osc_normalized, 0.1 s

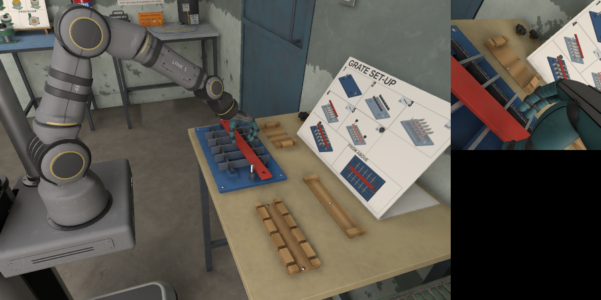R 524 127 925, 0 0 -100, 100 7 0, 42, tips 13 12 105, 20 66 105, 6 66 105. Base. Camera 260 -592 1408, 23 79 -57, 96 -28 -1

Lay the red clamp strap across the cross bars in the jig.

[0.001, -0.002, -0.032, 0.000, 0.000, 0.000, -0.04, 0.000, 0.000, 0.000, 0.000, 0.000, 0.000, 0.000, 0.000, 0.000, 0.000, 0.000, 0.000]
